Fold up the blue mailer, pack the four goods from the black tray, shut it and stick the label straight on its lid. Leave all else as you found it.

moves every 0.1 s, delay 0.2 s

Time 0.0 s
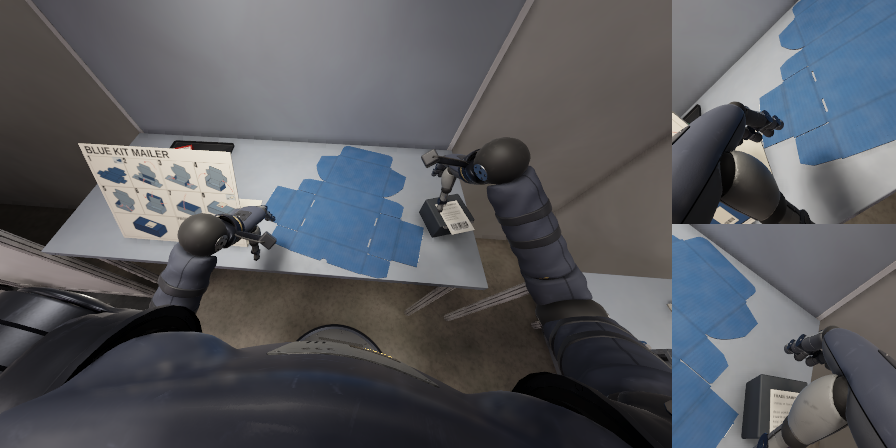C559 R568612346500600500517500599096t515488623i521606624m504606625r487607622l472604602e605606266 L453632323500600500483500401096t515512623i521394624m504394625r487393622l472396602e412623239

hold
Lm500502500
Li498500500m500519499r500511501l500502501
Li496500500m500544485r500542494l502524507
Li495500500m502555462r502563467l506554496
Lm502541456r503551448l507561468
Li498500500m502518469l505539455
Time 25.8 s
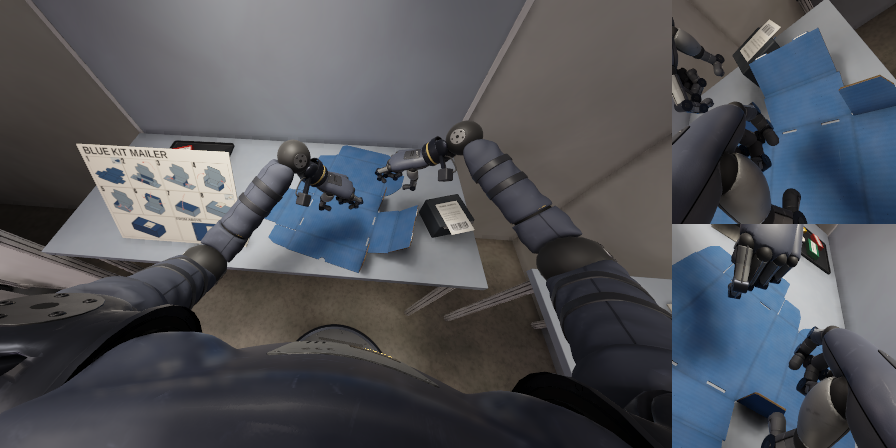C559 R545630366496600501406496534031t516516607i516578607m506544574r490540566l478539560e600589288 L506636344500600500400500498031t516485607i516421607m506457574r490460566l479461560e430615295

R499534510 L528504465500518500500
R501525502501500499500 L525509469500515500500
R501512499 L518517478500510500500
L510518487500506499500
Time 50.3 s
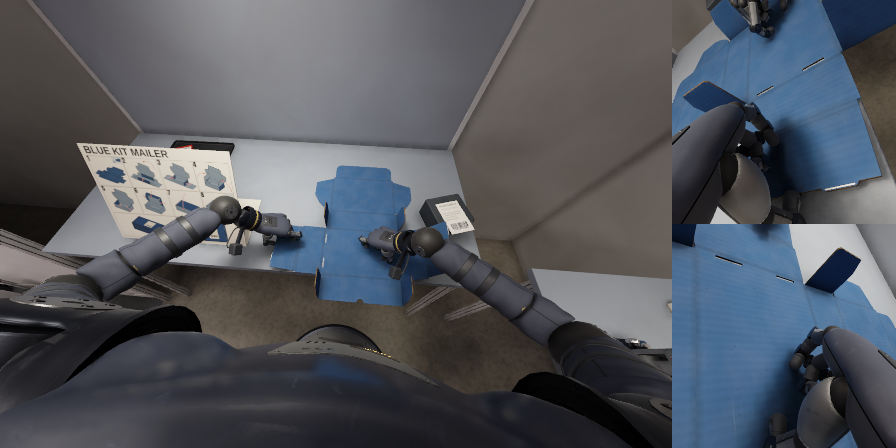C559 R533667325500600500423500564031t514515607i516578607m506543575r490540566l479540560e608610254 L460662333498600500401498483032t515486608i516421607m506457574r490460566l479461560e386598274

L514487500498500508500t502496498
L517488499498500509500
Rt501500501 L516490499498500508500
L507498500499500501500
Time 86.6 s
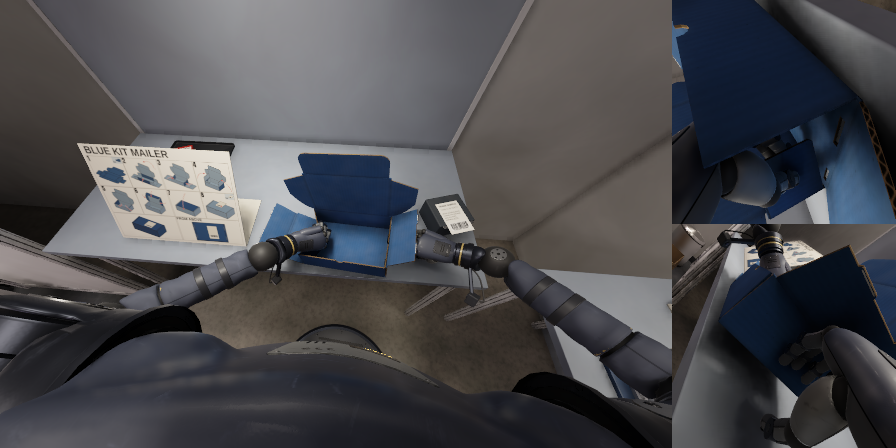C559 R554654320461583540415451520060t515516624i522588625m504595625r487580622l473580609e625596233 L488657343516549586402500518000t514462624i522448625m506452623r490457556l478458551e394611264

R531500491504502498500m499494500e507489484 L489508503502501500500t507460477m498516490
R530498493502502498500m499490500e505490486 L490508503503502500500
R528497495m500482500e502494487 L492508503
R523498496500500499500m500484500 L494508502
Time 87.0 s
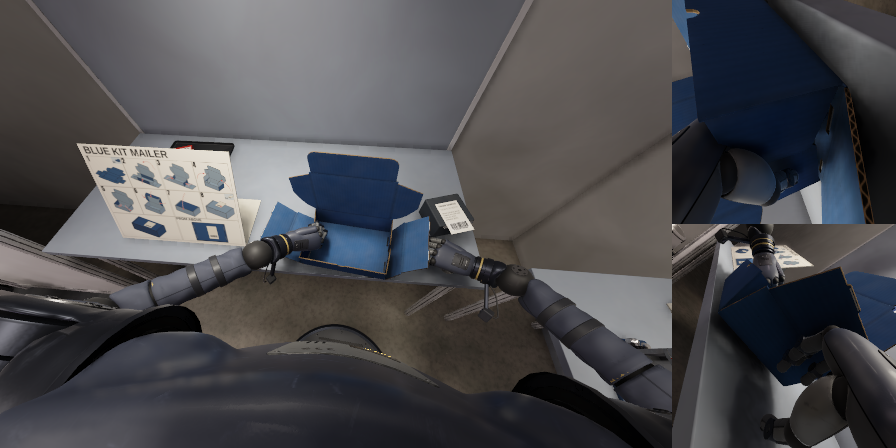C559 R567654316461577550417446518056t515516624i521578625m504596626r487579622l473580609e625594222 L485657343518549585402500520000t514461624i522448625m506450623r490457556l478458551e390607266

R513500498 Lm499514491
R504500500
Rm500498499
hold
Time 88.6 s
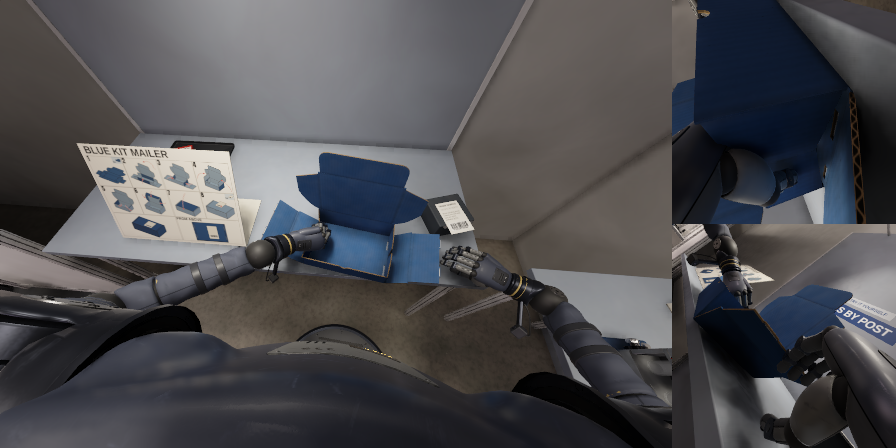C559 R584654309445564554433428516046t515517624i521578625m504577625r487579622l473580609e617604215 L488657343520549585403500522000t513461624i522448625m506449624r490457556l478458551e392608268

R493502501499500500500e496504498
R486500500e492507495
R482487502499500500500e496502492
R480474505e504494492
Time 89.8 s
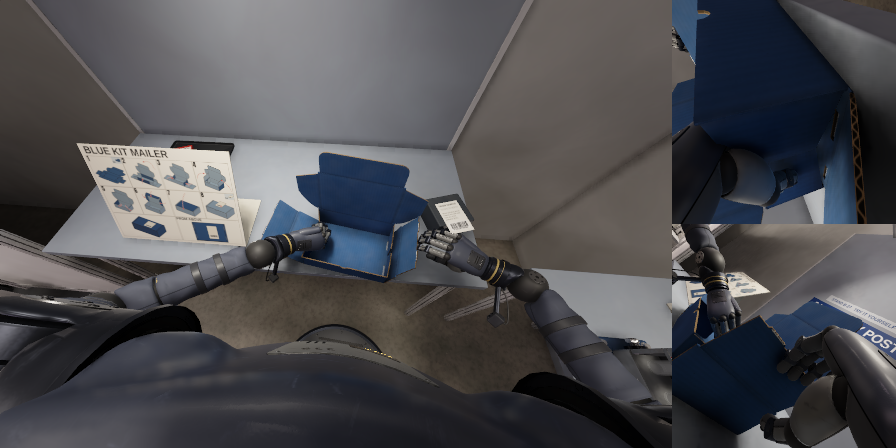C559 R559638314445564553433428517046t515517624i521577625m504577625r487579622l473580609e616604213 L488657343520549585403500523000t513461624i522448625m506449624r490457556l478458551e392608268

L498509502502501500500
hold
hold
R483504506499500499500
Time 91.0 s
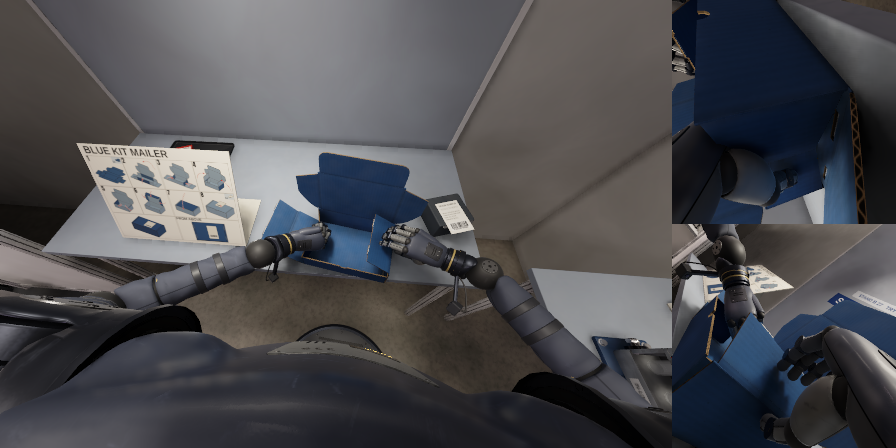C559 R540644319449571548426435519047t515517624i521581626m504577625r487579622l473580609e614608224 L488657343520549585403500523000t513461624i522448625m506449624r490457556l478458551e392608268

Ri500495500
hold
R500502501i500495500
R499506502498499498500i500495500
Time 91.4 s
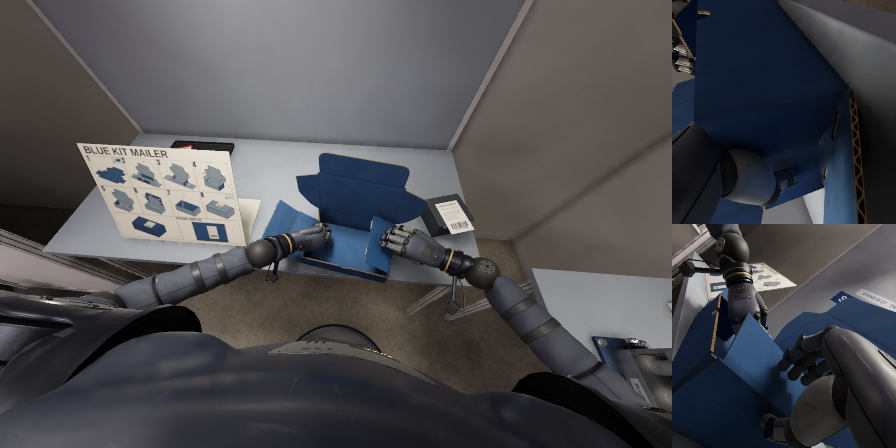C559 R540644319450572548426435519047t515517624i521580625m504577625r487579622l473580609e614608224 L488657343520549585403500523000t513461624i522448625m506449624r490457556l478458551e392608269

R498510503495497496500
R496510503493497491500
R493508503493497487500i500495499
R493504502492497484500i500495499
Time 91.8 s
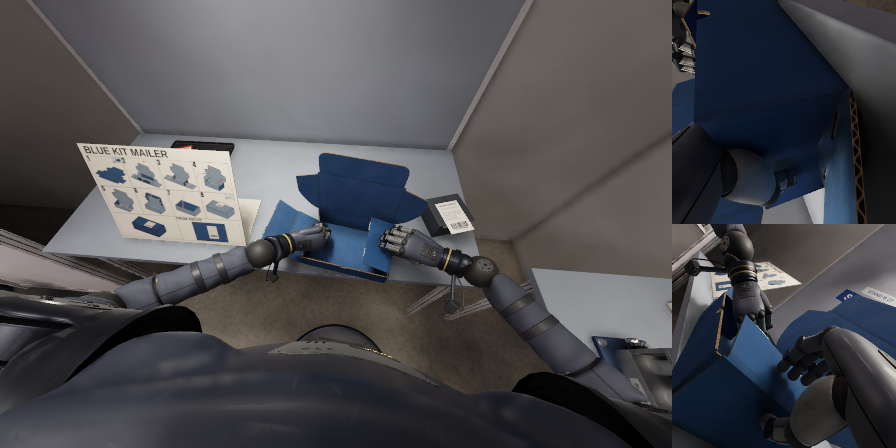C559 R540646320451574545424438519047t515517624i521579626m504577625r487579622l473580609e615607227 L488657343520549585403500523000t513461624i522448625m506449624r490457556l478458551e392608269

R494503502491498483500
R495504503491498484500i501498500
R496506503492499486500
R498505502495500491500i501500500
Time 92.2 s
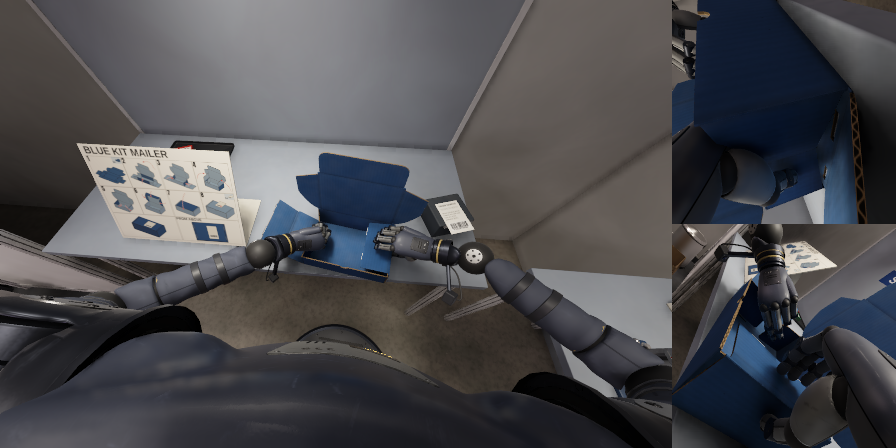C559 R538649320470590533411461523045t515516624i520575625m504577625r487579622l473580609e623598243 L488657343520549585403500523000t513461624i522448625m506449624r490457556l478458551e392608268

hold
hold
Ri501501501
hold
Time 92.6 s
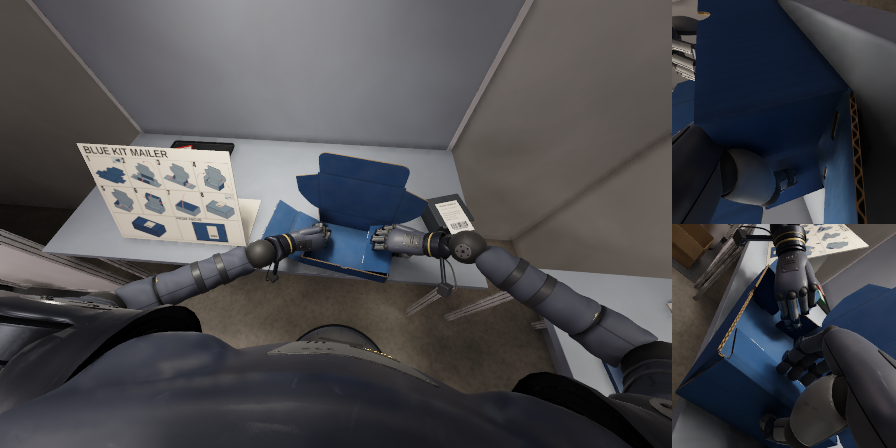C559 R537650320479594527407472524045t515516624i521575625m504577625r487579622l473580609e622597246 L489657343520549585403500523000t513461624i522448625m506449624r490457556l478458551e392608268

R500504503500500498500t500504500i500501500m500495500r500494500l500496500
R501511507501500495500
R502517510501500493500t500504500m500495500r501494500l500496500
R503520512500500491500t500505500i499496500m500499500l500495500
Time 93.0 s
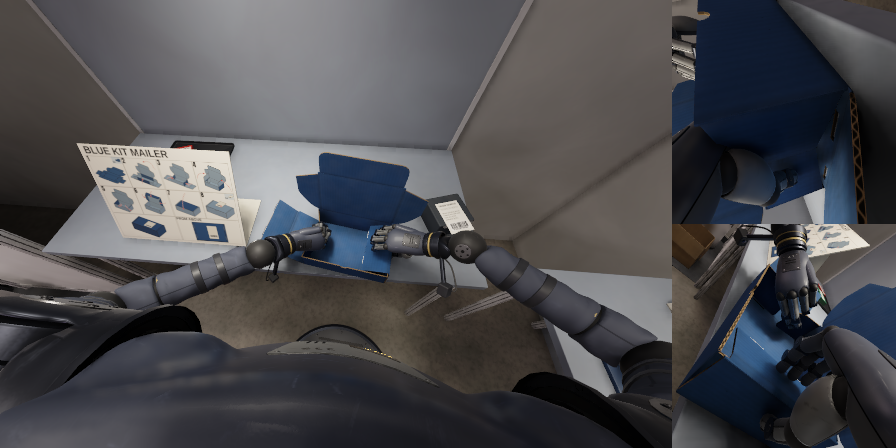C559 R537651321481594527406474524044t515518624i522577625m504575625r487576622l473578609e621598247 L488657343520549585403500523000t513461624i522448625m506449624r490457556l478458551e392608269

R503520512498501489500t500506499m500499499r500498500
R503518510497501488500t500506499i500495500m500498499r500498500l500496500
R503514507498500491500t500505499i500495499m500496499r500497500
R503507504t500505500i500495500m500496500l500498500
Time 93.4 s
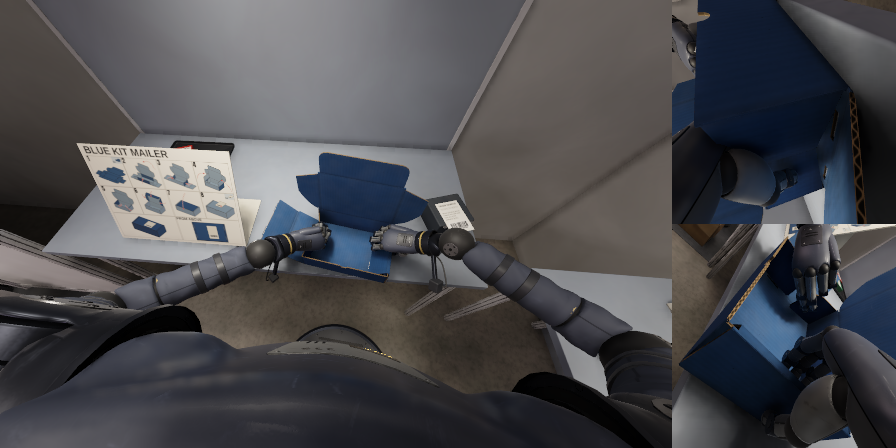C559 R539658324493596527404486524039t515521624i521575625m504574625r488571622l473573609e618601250 L489657343520548585403500523000t513461624i522448625m506449624r490457556l478458551e392608269

R502502501500500501500t500506500i500495500m500496500r500498500l500498500
R503501500501500504500t500507499i500495500m500496500r500498500l500498500
R504501501501500505500t500509498i500493499m500495499r500496500l500497500
R504500501501500504500t501509498i500492498m500494499l500497500
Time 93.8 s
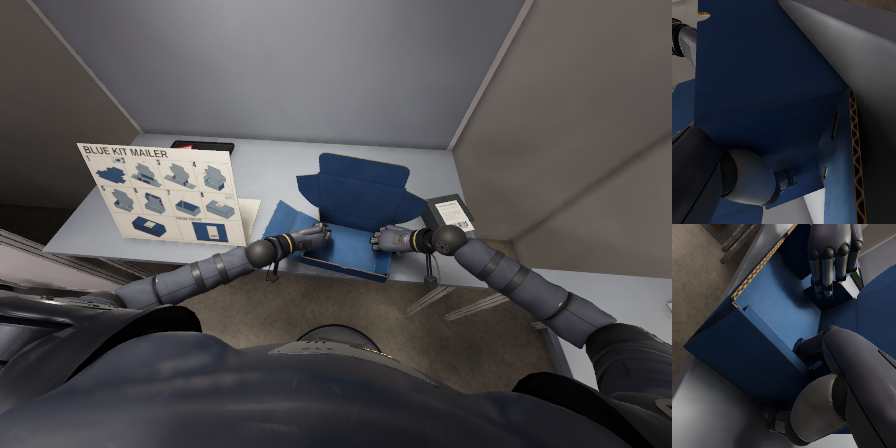C559 R540661325499597525403493525030t515526624i521572625m504571625r488569622l473570609e617602252 L489657343520548585403500523000t513461624i522448625m506449624r490457556l478458551e392608268

R503500500501500504500t501509498i500492498m500494499r500496499l500497500
R503500500501500505500t500509498i500493498m500494499l500497500
R503500501501500504500t500510497i500492498r500496499
R504500501501500503500t500511497i500492498m500494498l500498500
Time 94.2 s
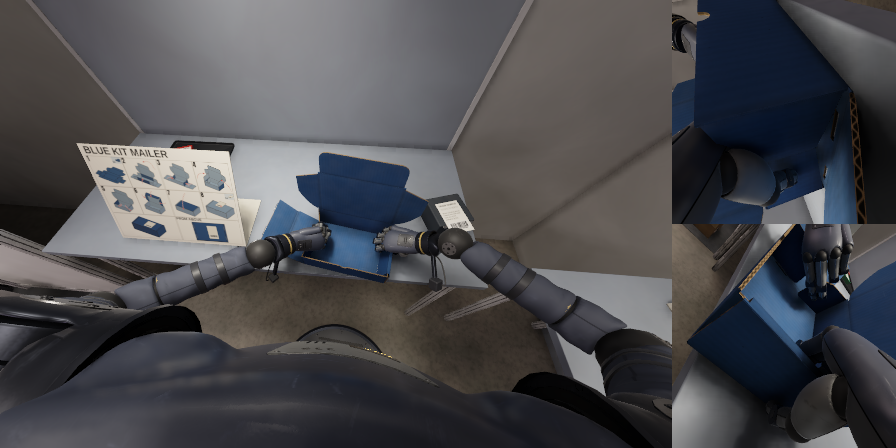C559 R542661325493596527404486524021t516531623i521567625m504567625r488566622l472567609e618601250 L489657343520548585403500523000t513461624i522448625m506449624r490457556l478458551e392608268

Rt501512497i499491498m500493498
R502500502500501501500t501512497i499490498m500493498r500496499l500498500
R502500502t501513496i499490498m500492498r500495498
Rt501515495i500489497m500492497l501497499
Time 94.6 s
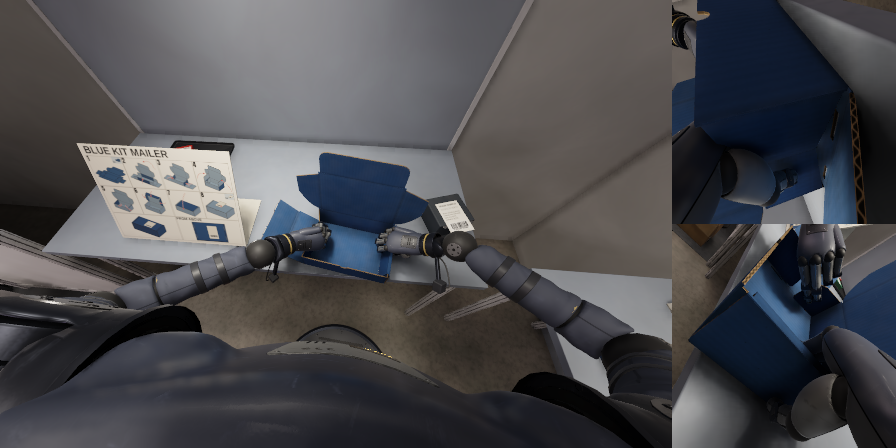C559 R542661325488595528405481524016t516534623i521565624m504565625r487565622l472565610e619600249 L489657343520549585403500523000t513461624i522448625m506449624r490457556l478458551e392608268

Rt501517494i500489497m501492497
Rt501518494
Rt501518494i499490497m500493498l500499500
Rt501519493i499490497m500493498
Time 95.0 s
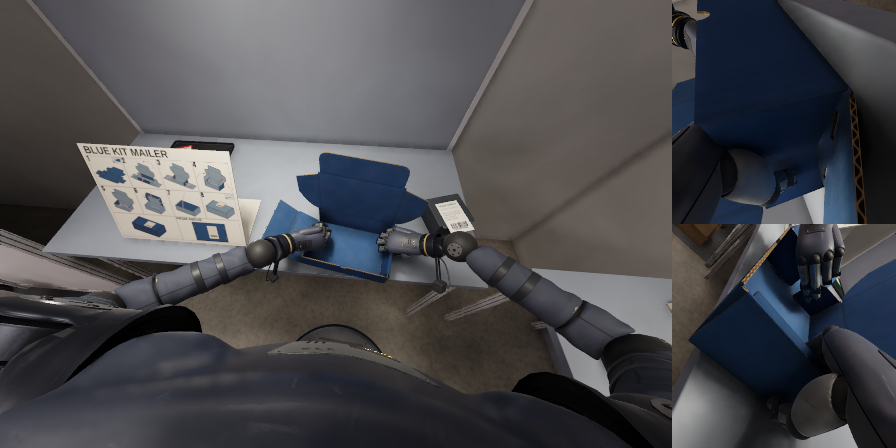C559 R543661325488595528405481524012t516535623i521561624m504562624r487563621l473563609e619600248 L489657343520549585403500523000t513461624i522448625m506449624r490457556l478458551e392608269

R499500502500500501500t501520492i499489497m500493498l500498500
R499499501500500503500t502520492i500490497m500493498r501498500
R499499501501500504500t502522491i500489496m500493498l500497499
Rt502523490i499489496m500492497
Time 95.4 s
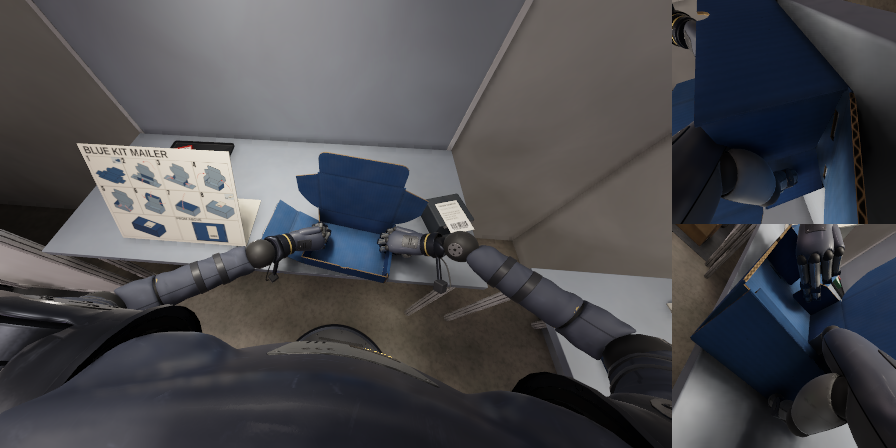C559 R543661325488595528405480524005t515538622i521557624m504559624r487561620l472563609e620600248 L488657343520548585403500523000t513461624i522448625m506449624r490457556l478458551e392608269

Rt502525489i499488495m501491497r500498500l500496499
Rt503526488i499487495
R499499502t503527487m501491496r500497499
Rt503528487i499486495r500497499
Rt503529486i499486494r500497499
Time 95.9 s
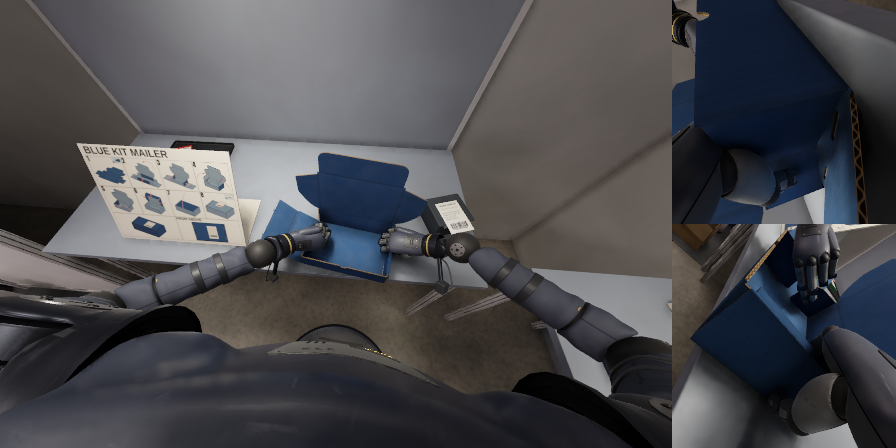C559 R543661325485595529405478524004t515538623i521557624m505558625r488560621l472562609e620600248 L488657343520549585403500523000t513461624i522448625m506449624r490457556l478458551e392608268

Rt504530485m500491496l501496499
Rt504531484i500485493r500497499
R499500501502501498500t503528487i500487495m500492497l501497500
R498501500508502494500t502520492i500492497m500495498r500498499l501498500
R497502499513502490500t501514495i500495498m500496498r500499500l501497500
R496502498515502488500t500510497i500497499m500497499
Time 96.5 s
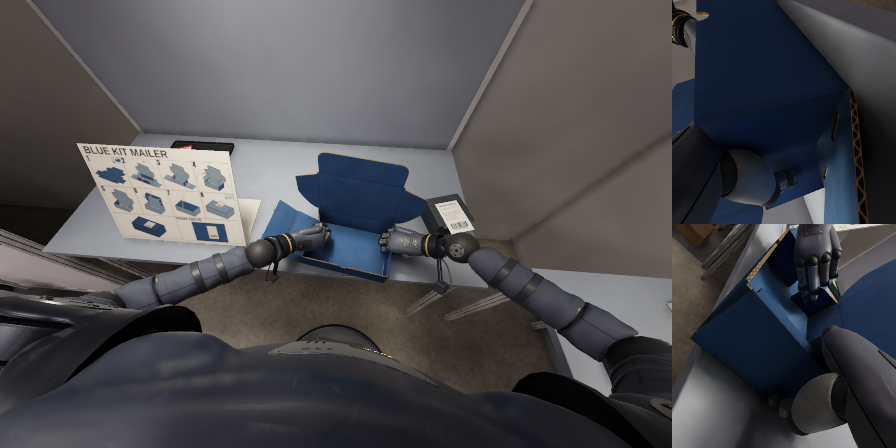C559 R543661325488594531405480523004t515538623i521556624m504558625r488560621l472562609e620600248 L488657343520549585403500523000t513461624i522448625m506449624r490457556l478458551e392608268

R496502498515502488500t499507497i500498499
R497503499515502488500t499506498i500499500m500498499l500499500
R497504499516502488500t499505499i499500500
R497503499515502487500t499504499
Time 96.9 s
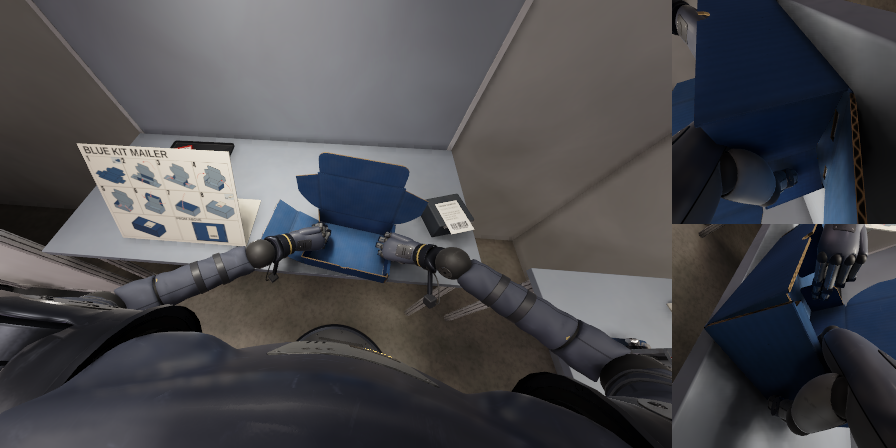C559 R542662324505586551403492523006t515536623i521557624m504557625r488559621l473559609e618604242 L488657343520549585403500523000t513461624i522448625m506449624r490457556l478458551e391608269

R498505498515501488500m500499499r500501500
R499508498515500491500
R500512497513500494500t499506498i501500500m500501500
R501516497t500507498
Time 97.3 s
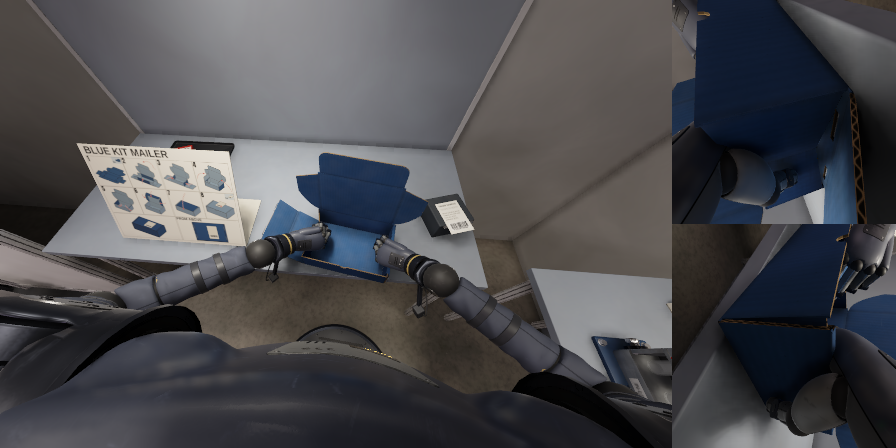C559 R542660325519570569403502525008t516533624i520557624m504556624r488559621l473559609e609613230 L489657343520549585403500523000t513461624i522448625m506449624r490457556l478458551e392608269

R503518498t499508498
Rr500501500
hold
hold
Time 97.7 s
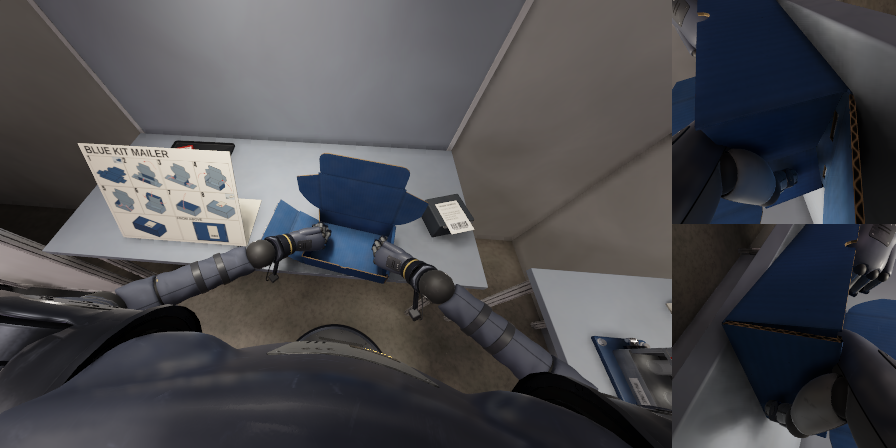C559 R541661325521568570403503526011t515531625i521557625m504557624r488560621l473559609e608614229 L489657343520548585403500523000t513460624i522448625m506449624r490457556l478458551e392608269

hold
Rr500501500
hold
hold
hold
Ri500501500r500501500
Rt501508498
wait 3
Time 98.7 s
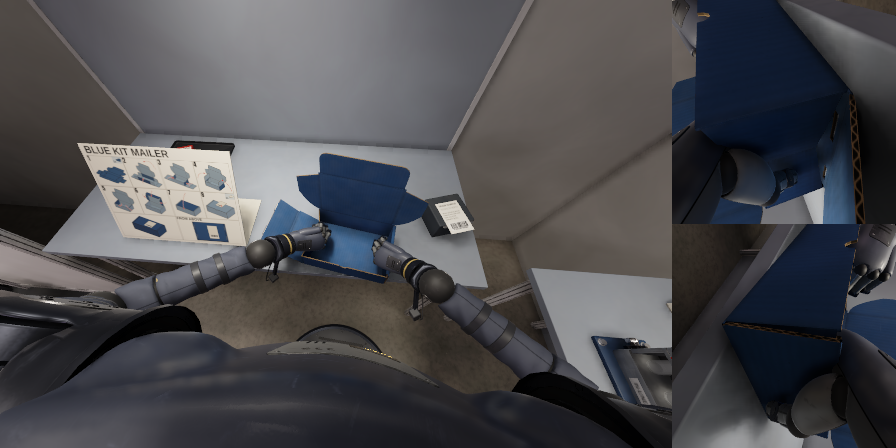C559 R541661325521569570403503526012t514531625i521558625m504557624r488563621l473559609e608614229 L489657343520548585403500523000t513460624i522448625m506449624r490457556l478458551e392608269

Rr500501500
hold
hold
hold
hold
hold
Rr500501500
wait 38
R504515500503498492500t502511497i500498500m500499500 L499503503498502500500t504474489i498512495m500510495
R505513499499497486500t502520494i499494498m500497499r500499500l500499500 L498498503495503501500t501495499i500502499m500502499
R504509499498497486500t504528489i499489496m500495498r500498500 L497496503496502501500t500501500i500499500m500499500
R503505499499497488500t504528489m500495498 L495494502497501501500t499502500i500498500m498498500
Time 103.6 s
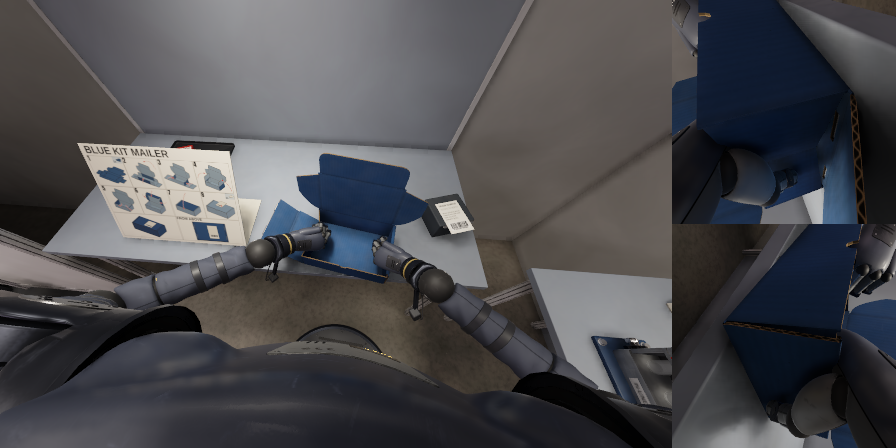C559 R542661325523569568403507525010t514532625i521558625m504557624r488564621l473559609e608614231 L488657343521550584403500524000t513461624i522448625m506449624r490457556l478458551e391606271

Ri500488495m501495498r500498500l500499500 L495493501497501501500t499503500i500497500m499497500
R502504499i499486494r500498500 L495491500496500501500t500505500i499493500m500494500r500501501l500501501
R504505501502498498500r500498499l500499500 L494480498494498501500t501513500i500485500m500485501r501503503l500500503
R507505505502497498500r500498499l500499500 L495468496491497502500t501519500i500482500m500479501r500502506l500501504
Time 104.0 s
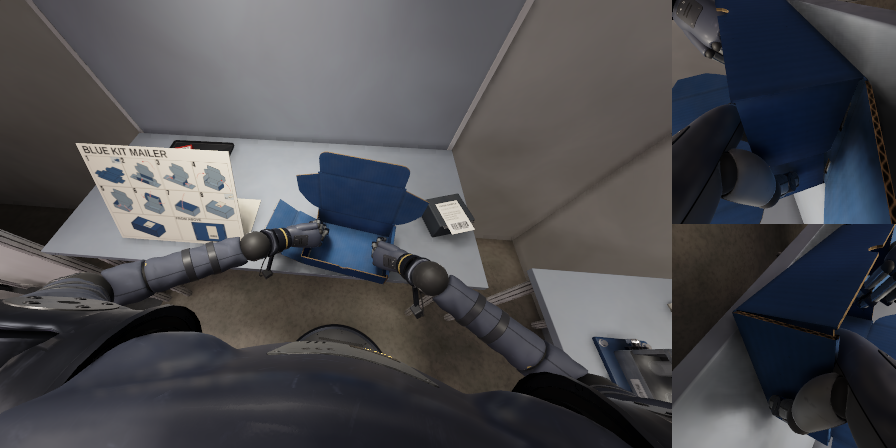C559 R542661323531569565405523521005t514537624i521558625m504555624r488562621l473558609e607614234 L486654342521556580403500526003t513464625i523445626m506447624r490457556l478458551e387600275

R509505508502496498500 L498471496490497502500t501515500i501484500m500483501l501503504
R509505509501495499500 L501481497491496502500m500490500r500500503l501502505
R509505510501495499500 L503485498491495502500i501496500r500500502l501500503
R510505510502495499500 L503485498491495502500r500500502l500499503
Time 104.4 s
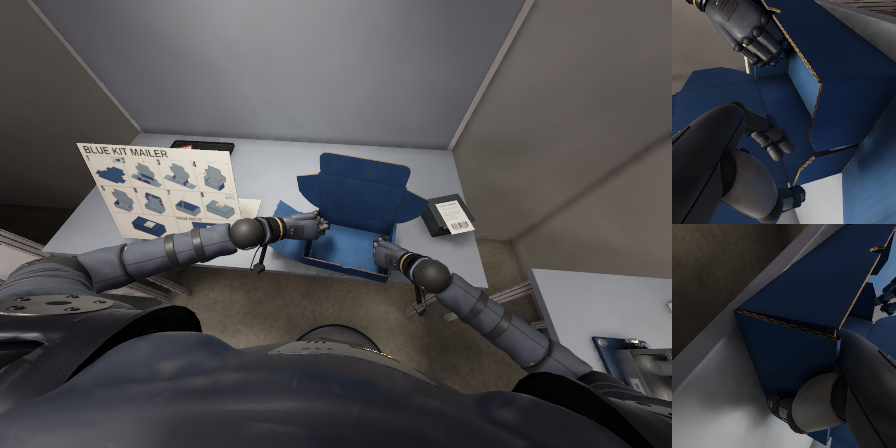C559 R544661326528568567404523517004t515537624i520558625m505555624r488560620l473557609e610612237 L484643341516566573402500522042t514482625i523425626m506425625r490460561l478461556e383591281

R510505510502495499500 L503486498491495501500r500500502l500500502e504501506
R511505511501494498500 L503488498491495501500r500500502
R511505512501494498500 L504489497491494501500r500500502
R511505512502494499500 L502489497491494500500
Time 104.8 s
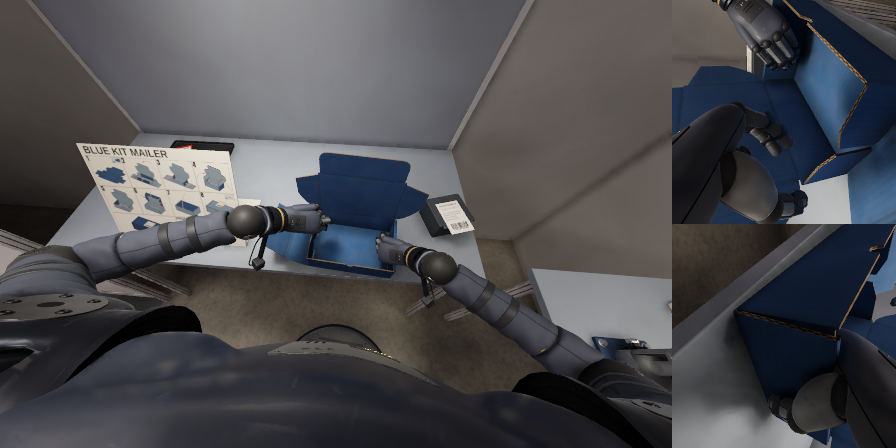C559 R546661329524569569403523511004t515537624i520558624m505555624r488560620l473557609e613609240 L485638339510575566401500515045t515484625i524423626m506423625r490460564l478460559e384591283

R510505511502494499500t502524489m500494497l500499500 L496492496491495499500l501500500
R510505510502495499500 L489496494492496498500
R509505510502495499500 L487497493492496497500
R509505510502495499500 L486498492492496496500
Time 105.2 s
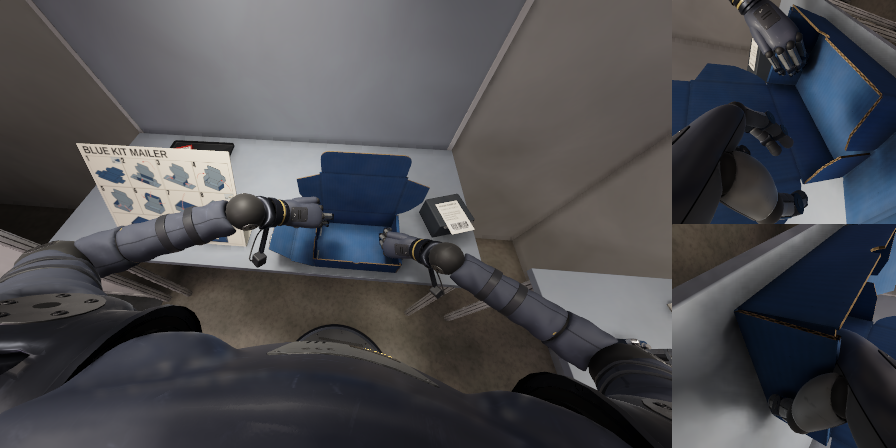C559 R549661334518568571403524501004t515538624i520558625m505555624r488560620l473557609e617603247 L484633337505584554400502506046t515484625i524423626m506423625r490460566l479461560e383588285

R508505509502495500500 L482499491491496495500
R508505508502496500500 L480500490491497495500
R507505505 L487500494495498497500
Rt501523489l500499500
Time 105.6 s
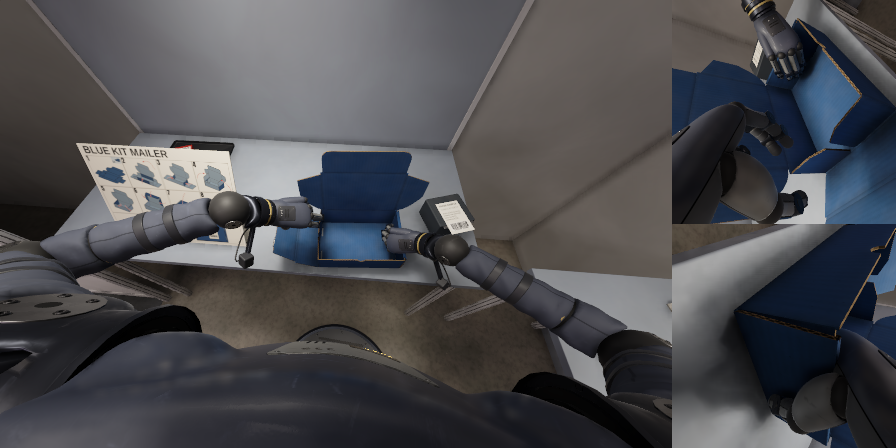C559 R551661337513569572403523496004t515538624i520558625m504555624r488560620l473556609e619600250 L478632333507589545400508500046t515484625i524423626m506423625r490460566l479461560e378583282

R504505501502499499500
hold
hold
hold
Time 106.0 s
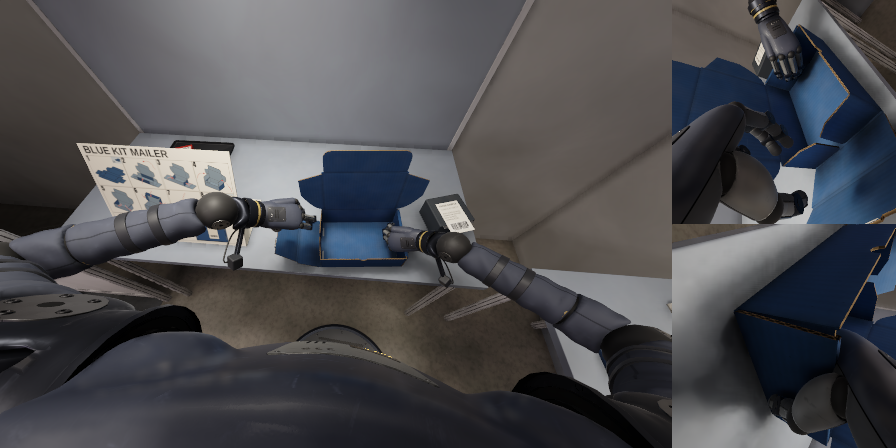C559 R552661338512569572403523494004t514537623i520558624m504555624r488560620l473555609e620599251 L475632331509591541401511498046t515484625i524423626m506423625r490460566l479461560e376579279

Lt500501500i500498500
Lt500507501i500491501m500495501r500501505l500501501
Lt500517501i499481501m500486502r499498527l501503513
Rt500523490i501485494l499499500 Lt500524499i498479500m499477501r498472551l499491537
Lt501521497i498482497m498477499r498445550l495459546
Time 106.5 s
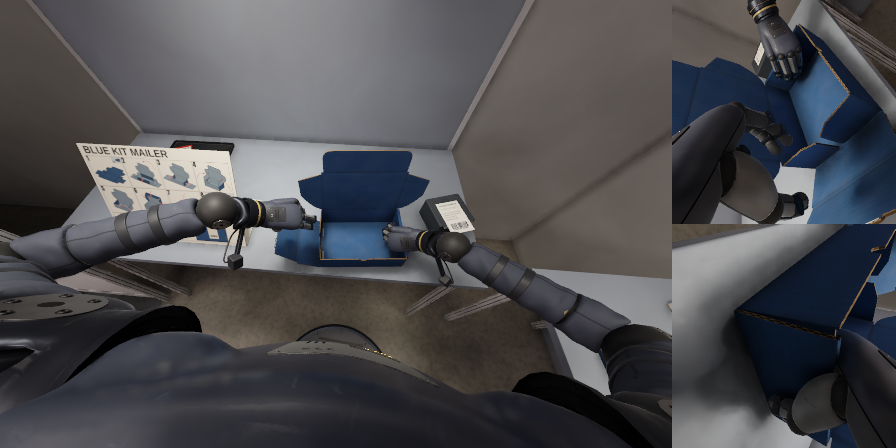C559 R551661338512569572403524494004t514537623i520558624m504555624r488560620l473555609e620598251 L475632331509591541401510498054t514488625i524417626m506420626r490461569l479461560e376579279

Li498490497r498437527l492433527
Ri499486495m500495498 Lm499493499l492445505
R504505501 Lr500482497l498474494
Lr500494498l500493496
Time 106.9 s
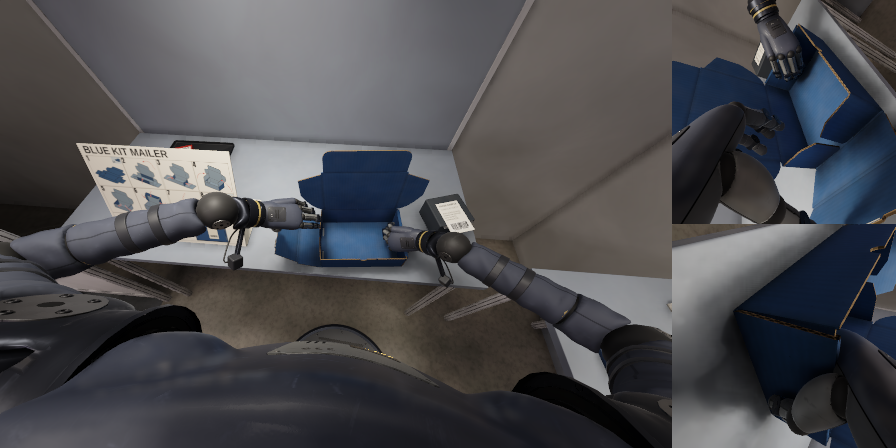C559 R551661338512568572403523494004t515537623i522558625m505555624r488560620l472554609e620599251 L475632331509591541401510498096t515511623i521395624m504395626r487404624l473411609e376579279

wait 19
Rt499523491i498485494
hold
hold
hold
hold
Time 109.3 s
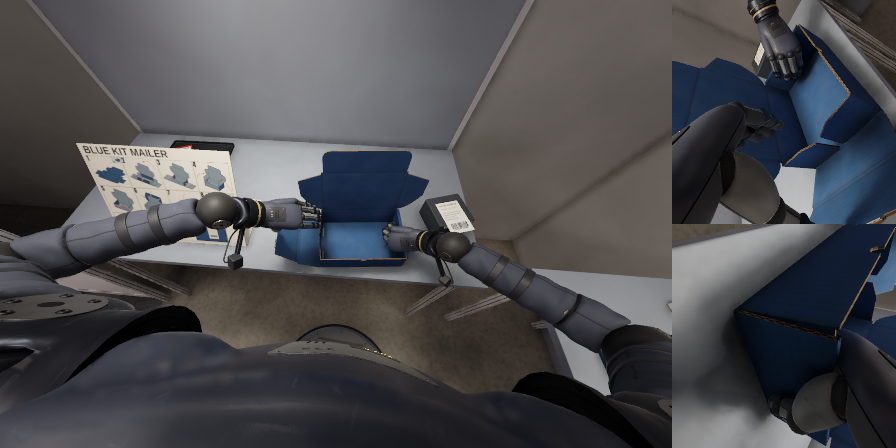C559 R551661338512568572403523494004t514537624i521558625m504555624r488560620l472554609e620599251 L475632331509591541401510498096t515512623i521394624m504394626r487393621l472399604e376579279

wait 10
Rt498523490
hold
hold
hold
hold
hold
hold
hold
hold
hold
L488500502497501497500t500486502i500513502m500508500r500509500l500507504
L475499504494502494500t500482502i500517502m500512500r500513500l500510505
Rt498522490i499484493 L469497506493502493500i500515501m500511500r500512500l500511505
L472498504496501493500t500489500i500511500m500511500r500512500l500511502
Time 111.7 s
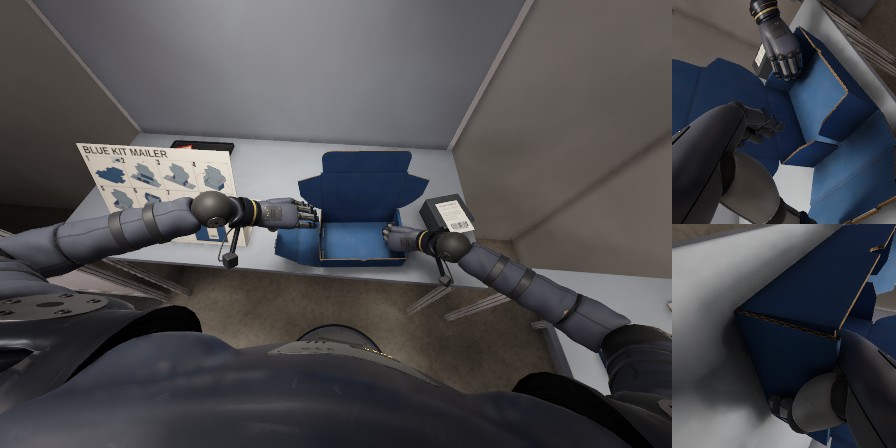C559 R551661338512569572403523494004t514537624i521558625m504555624r488560620l472554609e620598251 L471632331512592538401513499090t515505624i521402625m504398626r487398622l472402606e374576279

L476500502500500493500t500489500i500510500m500511500r500513500l500512501
L478502500502500493500t500495500i500510500m500512500r500512500l500505500
L478502500503499493500t500496500i500504500m500511500r500505500l500504500
L482502500503499494500t500497500i500503500m500505500r500505500
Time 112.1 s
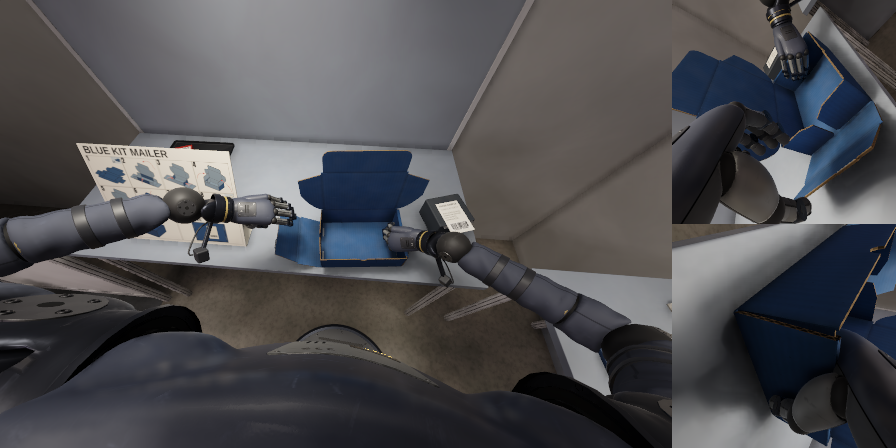C559 R551661338512569572403523494004t514537624i520558625m504555624r488560620l472554609e620598251 L460632332522591535403524499058t515489625i521418626m504413626r487415621l472418609e369564273

L486502500502499496500m500504500
L489502500502500498500t500497500
L489503500502500498500t500497499i500503499m500503499
L489502500501500497500t500499500i500500499m500501500e498497493
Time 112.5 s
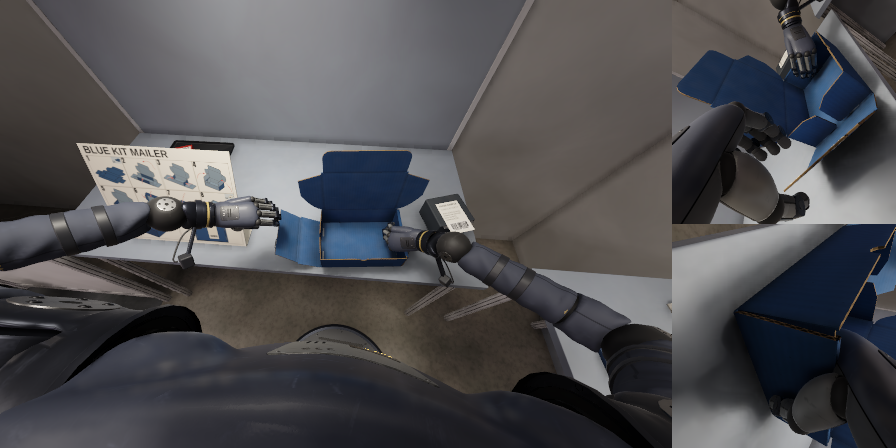C559 R551661338512569572403523494004t514537624i520558625m504555624r488560620l472554609e620598252 L452632332529588539405531499048t515485625i521422626m504422626r487422621l472420609e366557268

L489502500501500497500e498499492
L488503500501499498500i500499500e498498493
L488506500501500496500e499508490
L485511501500500494500e500522483
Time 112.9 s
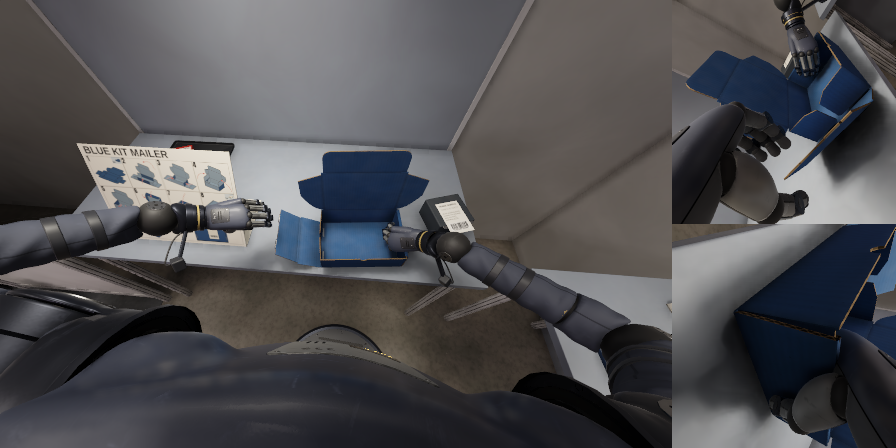C559 R551661338512569572403523494004t514537624i520558625m504555624r488560620l472554609e620598252 L447633332532586540406535499046t515484625i521423625m504423626r487422621l472420609e366557266

L486517500500500494500e502531480
L493522498500500495500e505536481
L500527499500500495500e510544482
L503530500500500495500e516551482
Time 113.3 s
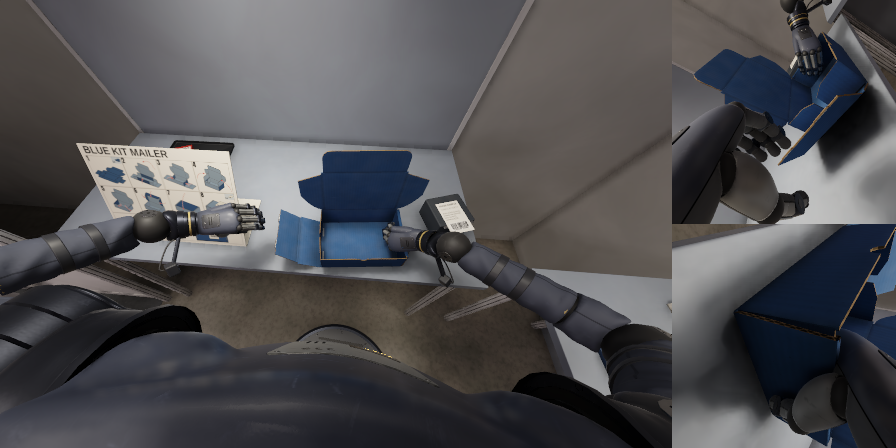C559 R552661338512569572403523494004t514537624i520558625m504555624r488560620l472554609e620598252 L442639332539583541409542500046t515484625i521423625m504423626r487422621l472420609e366564260

L505528501500500495500e518546485
L507523500500500496500e516535490
L513514500500500498500e514526494
L518506501500500499500e512520495
